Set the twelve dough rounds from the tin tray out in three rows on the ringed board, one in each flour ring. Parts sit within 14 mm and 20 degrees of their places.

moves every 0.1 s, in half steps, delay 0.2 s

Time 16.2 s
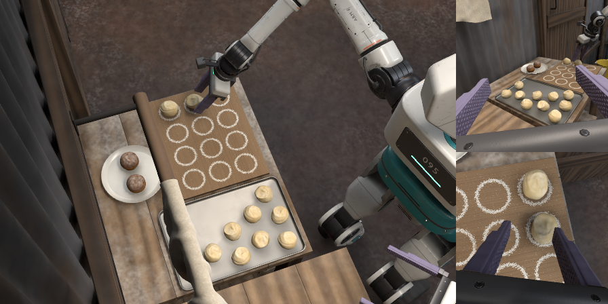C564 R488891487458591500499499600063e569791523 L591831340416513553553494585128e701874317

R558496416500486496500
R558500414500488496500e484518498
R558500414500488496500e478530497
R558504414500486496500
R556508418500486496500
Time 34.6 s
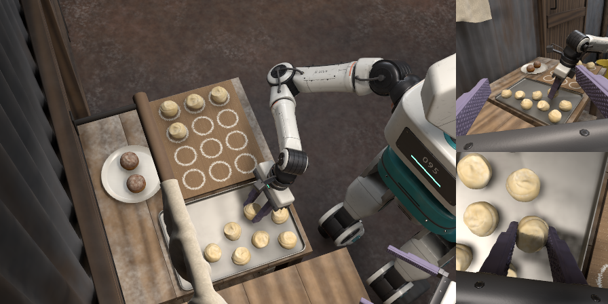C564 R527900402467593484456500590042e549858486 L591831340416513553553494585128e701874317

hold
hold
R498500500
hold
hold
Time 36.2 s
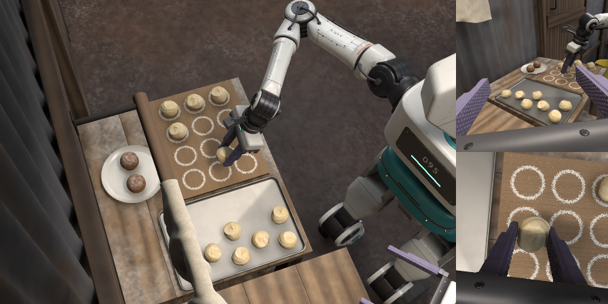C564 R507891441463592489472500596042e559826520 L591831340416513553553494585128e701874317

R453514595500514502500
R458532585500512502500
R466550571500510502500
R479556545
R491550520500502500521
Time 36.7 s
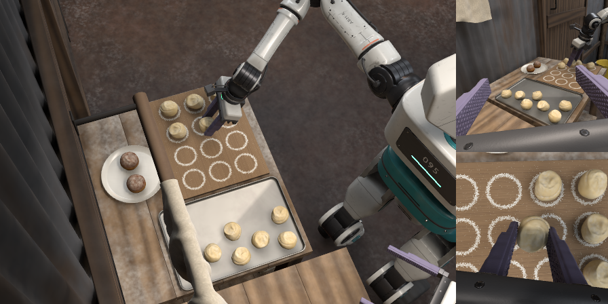C564 R493894469460592494486500599042e566804525 L591831340416513553553494585128e701874317

R498532506
R498512502
R500502500
hold
hold
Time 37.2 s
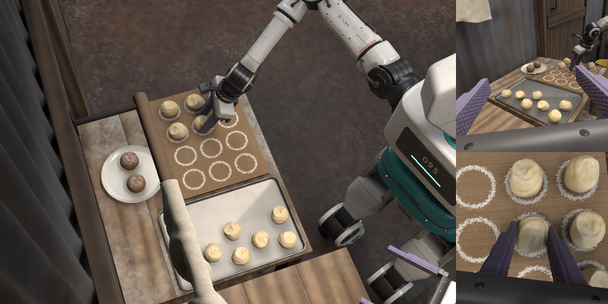C564 R490905475460592495488501599048e564808525 L591831340416513553553494585128e701874317

hold
R500500498
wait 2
R500500500
hold
R502484498
R504456494
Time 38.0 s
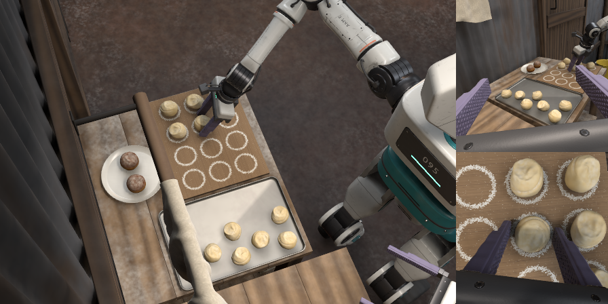C564 R490905475460592495488500599063e564808525 L591831340416513553553494585128e701874317

R517438478502496500500
R537434453502488498500
R552446431500480498500
R562470418500478496500
R569488412502476496500
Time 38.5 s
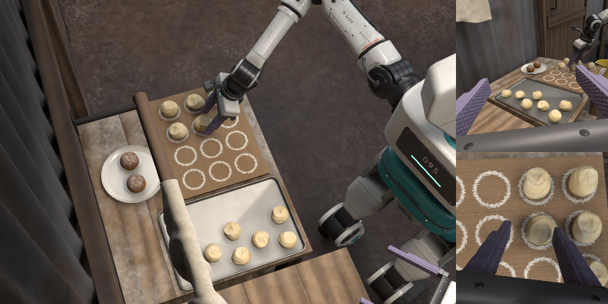C564 R494893470460592494484500599063e567801525 L591831340416513553553494585128e701874317

R571496408502476496500
R571500408500476496500
R569504410500476498500
R569506410500476498500
R569508408500476496500e468626445
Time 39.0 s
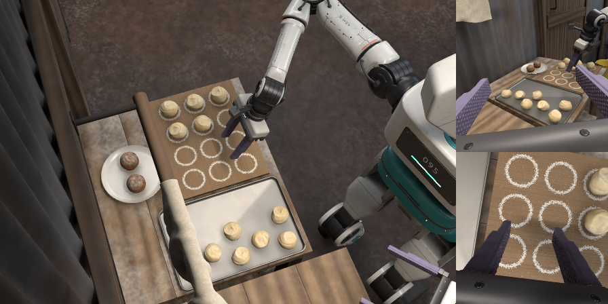C564 R513889446465593487463499593063e563813524 L591831340416513553553494585128e701874317

R569512410502476496500e466610427
R571516410502476498500
R571518410500476498500
R571516410500476496500
R562514420500480496500
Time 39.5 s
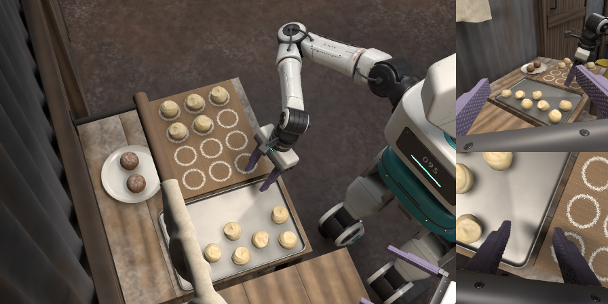C564 R532891421471594481442499582063e554845507 L591831340416513553553494585128e701874317

R552514433500486498500
R535510455e487516450
R517504480500498500500
R502500496
hold
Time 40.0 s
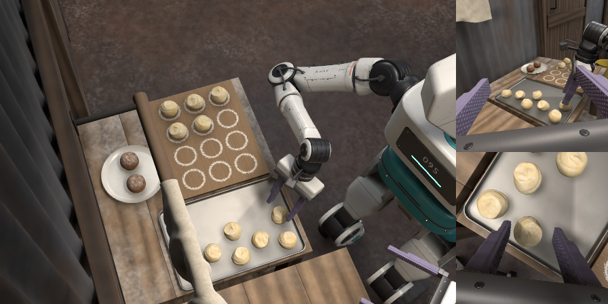C564 R547895401476594477430500572063e550858486 L591831340416513553553494585128e701874317

hold
R500538502
R500572502500500498480
R498560502
R498530502
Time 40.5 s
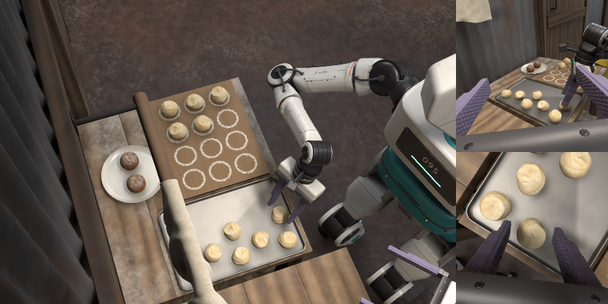C564 R547896401476594477430500572063e550859486 L591831340416513553553494585128e701874317

hold
hold
hold
R500500500500500500497
hold
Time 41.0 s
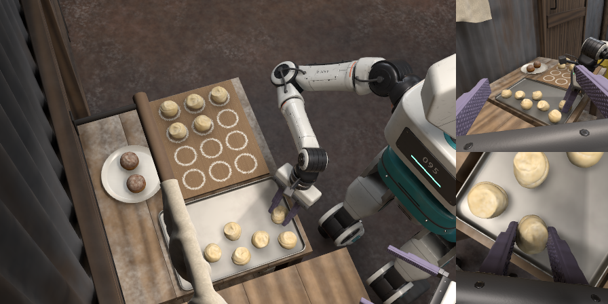C564 R547907401477594477430500572043e553861489 L591831340416513553553494585128e701874317

hold
R500476500
R500448502
R492430516
R485428530
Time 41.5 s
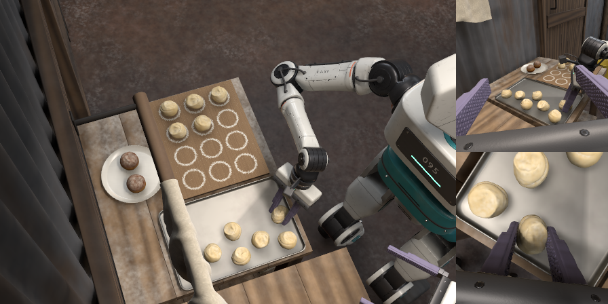C564 R547905401477594477430500572041e552860489 L591831340416513553553494585128e701874317

R489454524
hold
R500500500
hold
hold
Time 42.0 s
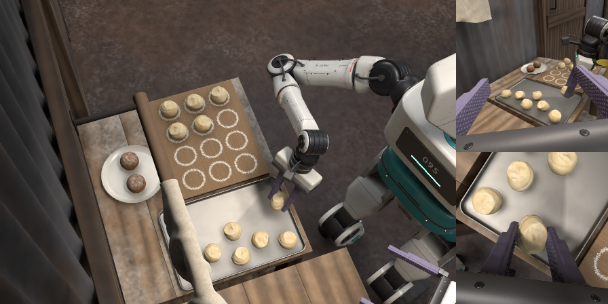C564 R545891406477594477430500572041e549854491 L591831340416513553553494585128e701874317

hold
R485500528500506502500
R472498555500516502500
R460498575498522502500
R452498583498524500500
R450498589500526500500
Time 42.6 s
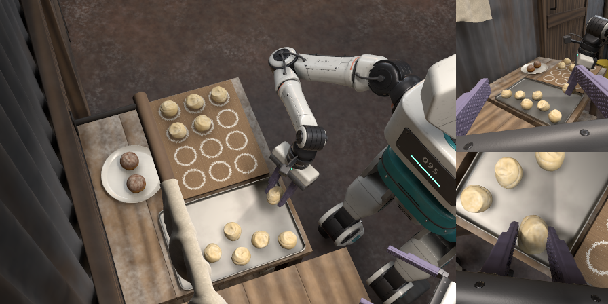C564 R542891412474594478435499576041e550851497 L591831340416513553553494585128e701874317

R453498593500526502500
R459498597500526502500
R465498597500526502500
R463498595500526502500
R459498595500528500500
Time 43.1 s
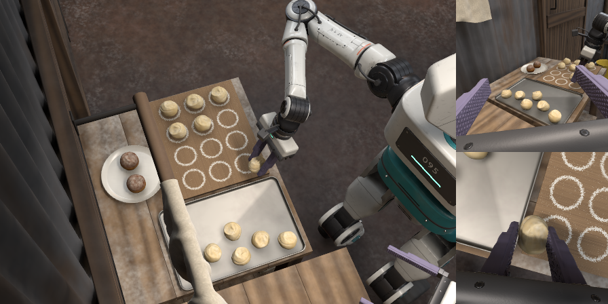C564 R529891436469594484455500589041e560824521 L591831340416513553553494585128e701874317

R455496595500528500500
R455498595500526502500
R457506593500526502500
R459516591500526502500
R464534581502522500500
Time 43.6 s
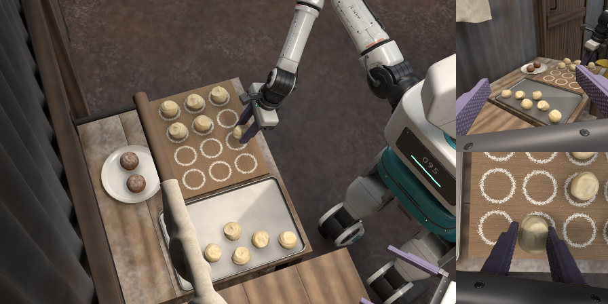C564 R519891460466593491476500597041e572790525 L591831340416513553553494585128e701874317

R470550565502518500500
R483554542
R493546520500502502522
R498528504
R498512500
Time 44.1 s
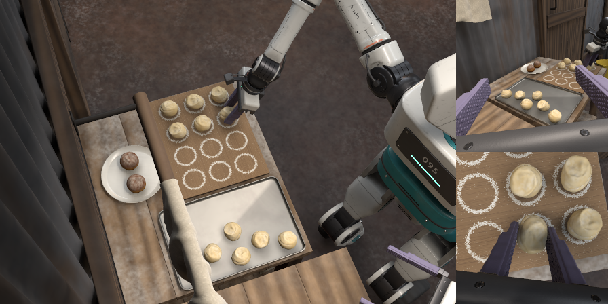C564 R509901482464593499497500600041e573790525 L591831340416513553553494585128e701874317

R500504500
hold
hold
hold
hold
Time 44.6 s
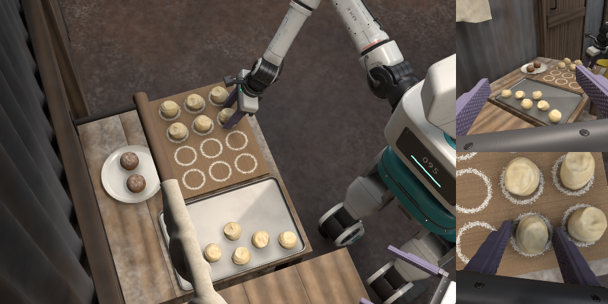C564 R509905482463593498497500600063e571793526 L591831340416513553553494585128e701874317

hold
hold
hold
R500498498
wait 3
R500474496
R498448488
R497434462500496500500
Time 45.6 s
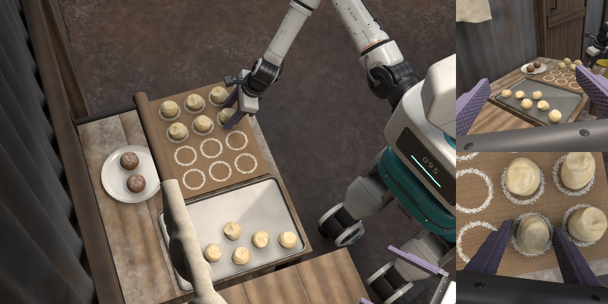C564 R509905482463593499497500600063e571793526 L591831340416513553553494585128e701874317

R494438434500490500500
R490458414500486502500
R491480400500484502500
R489492394500484502500
R489496394498484502500
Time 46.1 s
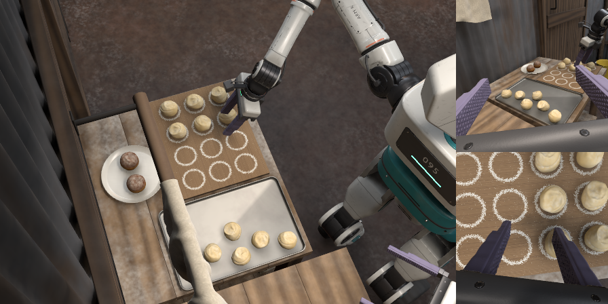C564 R508890466462593496489500599063e571792525 L591831340416513553553494585128e701874317

R489498398498484504500
R489498400498484504500e456664437
R489500396498484504500e456628417
R489502392500484504500
R491506392500484504500
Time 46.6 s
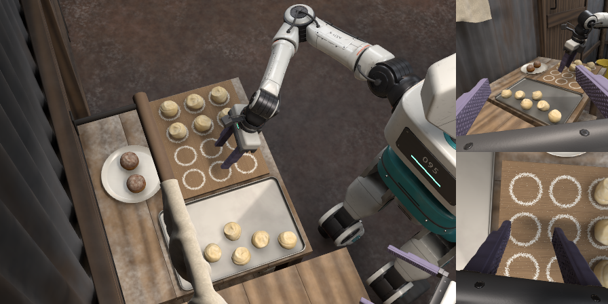C564 R505888437462592489473501596063e558833517 L591831340416513553553494585128e701874317

R491506392498484504500
R491510394498484502500
R491512394498484502500
R491512394498484504500
R491512394498484504500
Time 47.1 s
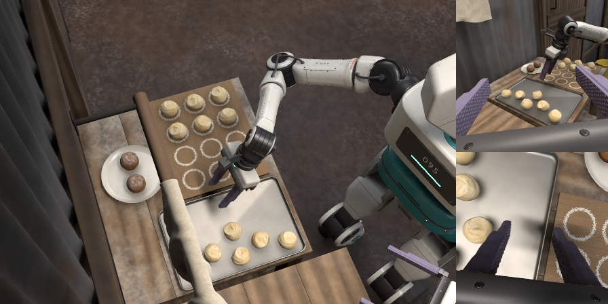C564 R502890408462591483459500591063e548852491 L591831340416513553553494585128e701874317

R491514394498484504500
R491514398498484504500
R492512412498488504500
R494508432498492502500
R495506462
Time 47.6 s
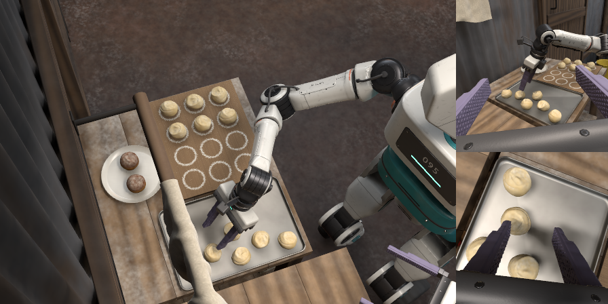C564 R500894379463590477446499584063e544855466 L591831340416513553552494585128e701874317

hold
R498500500
hold
R500504500
R500534502
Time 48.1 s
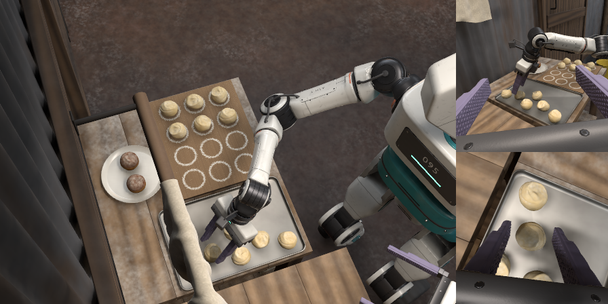C564 R499895372463590475444499583063e544855458 L591831340416513553553494585128e701874317

R500566504498500500481
R500562502
R500534500
hold
R502504500
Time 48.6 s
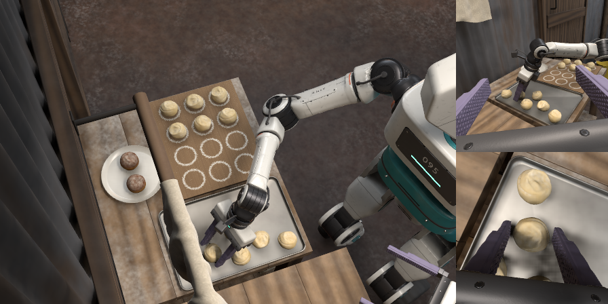C564 R499906372463589474444500583063e546859460 L591831340416513553553494585128e701874317

hold
hold
hold
hold
R498474500
R498448504
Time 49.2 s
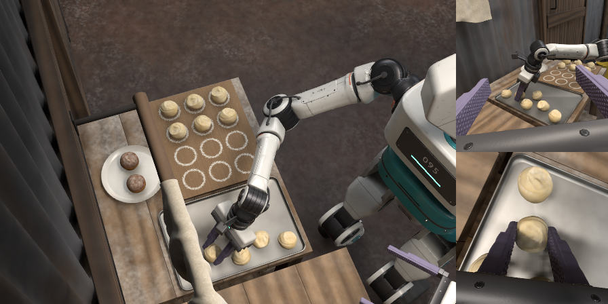C564 R499907372463589474444500583044e546859460 L591831340416513553553494585128e701874317

R493428520
R491426532
R493452524
hold
hold
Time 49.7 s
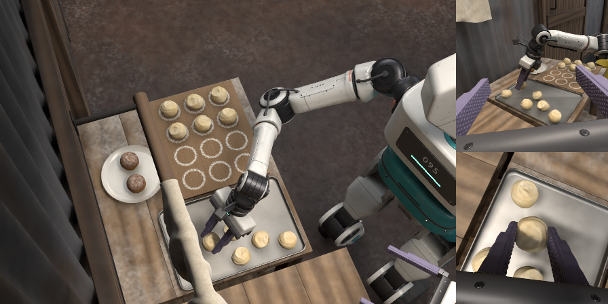C564 R498893376463589474444500583044e543854463 L591831340416513553553494585128e701874317

hold
hold
R491500530502504500500
R482500562502508500500
R476498585500510498500
R473498595500510498500
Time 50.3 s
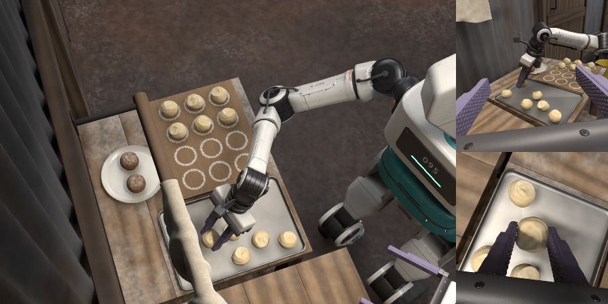C564 R497891378463589475444500583044e543853465 L591831340416513553553494585128e701874317

R473498599500510500500
R473498599500510500500
R471498599502512498500
R471500599502512498500e520484567
R473500599500510498500
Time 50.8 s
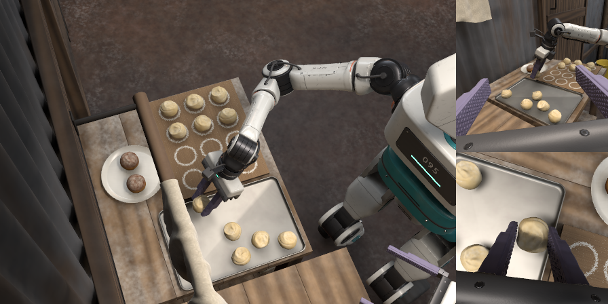C564 R490891405461589479453500588044e545850486 L591831340416513553553494585128e701874317

R473500601500510500500
R471504601502512500500
R473514597502512498500
R476534587502510498500
R480552573502508500500
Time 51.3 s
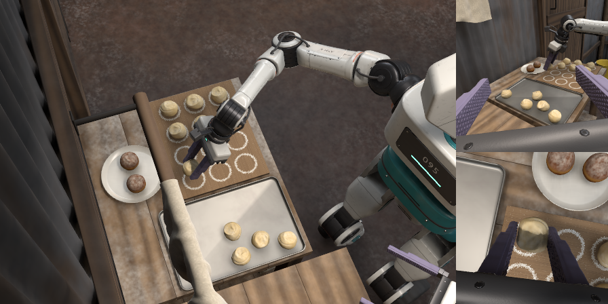C564 R482891433460590483463500593044e551843505 L591831340416513553553494585128e701874317

R487554546
R493546520500502500519
R500530506
R500514500
hold
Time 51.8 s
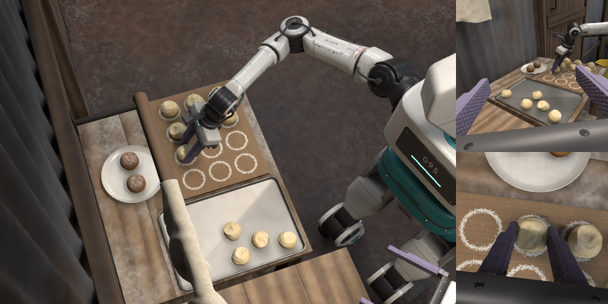C564 R477903449460590486468500595044e556840513 L591831340416513553553494585128e701874317

hold
hold
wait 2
R502476498
R506450490
R517436472500498500500
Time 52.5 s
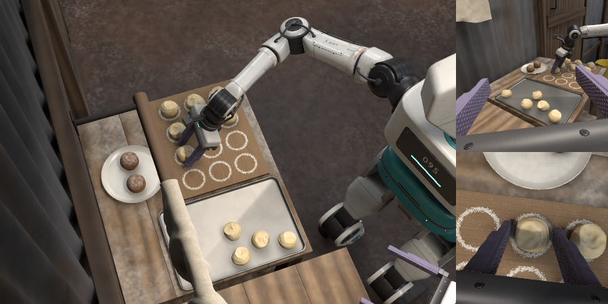C564 R477905449460590487468500595063e556840513 L591831340416513553553494585128e701874317

R529436451500494500500
R540454431500492500500
R546476419502490498500
R548490413502490498500
R551498411500490498500
